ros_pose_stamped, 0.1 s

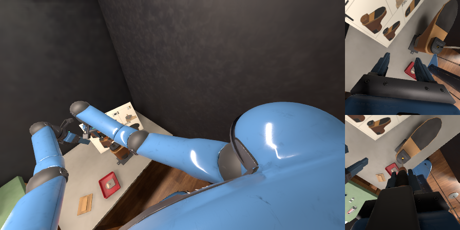R 618 130 383, 0 -1 -100, -18 -98 1, 31. L 708 273 301, 6 -34 -94, -79 -59 16, 66. Base. Camera 97 -40 986, 56 -33 -76, -51 -86 0
right_pose: {position: {x: 0.6178, y: 0.1302, z: 0.3833}, orientation: {x: 0.996, y: -0.092, z: 0.001, w: 0.003}}
right_gripper: {position: 0.0307}
left_pose: {position: {x: 0.7085, y: 0.2735, z: 0.3014}, orientation: {x: 0.885, y: -0.432, z: 0.102, w: 0.142}}
left_gripper: {position: 0.0663}
base: {forward: 0.0000, left: 0.0000, turn_left: 0.000}

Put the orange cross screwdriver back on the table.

right_pose: {position: {x: 0.6189, y: 0.1412, z: 0.4017}, orientation: {x: 0.997, y: -0.065, z: -0.007, w: -0.041}}
right_gripper: {position: 0.0000}
left_pose: {position: {x: 0.6955, y: 0.2743, z: 0.3025}, orientation: {x: 0.866, y: -0.457, z: 0.130, w: 0.157}}
left_gripper: {position: 0.0483}
base: {forward: 0.0001, left: 0.0000, turn_left: 0.000}
